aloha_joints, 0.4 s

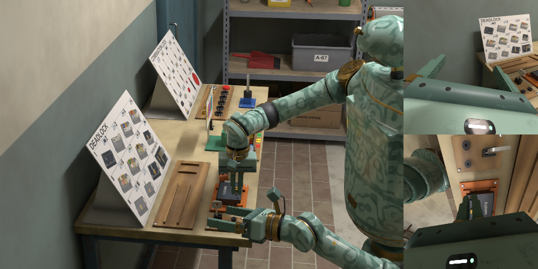R joints 64 24 -59 100 115 -141 -143, 474 -113 67, 0 -1 -100, 98 -18 0, 8. L joints 19 23 -7 114 66 -45 152, 579 178 179, 83 -56 -7, -55 -78 -30, 110. Torso joints 324. Base. Camera 812 1299 966, -15 -89 -44, -99 17 -1
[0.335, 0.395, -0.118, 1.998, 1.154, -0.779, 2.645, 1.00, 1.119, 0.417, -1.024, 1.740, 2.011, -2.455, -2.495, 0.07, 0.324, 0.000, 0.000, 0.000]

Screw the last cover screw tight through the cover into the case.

[0.335, 0.394, -0.118, 1.998, 1.152, -0.780, 2.646, 1.00, 1.051, 0.444, -0.975, 1.768, 1.980, -2.473, -2.695, 0.00, 0.323, 0.000, 0.000, 0.000]
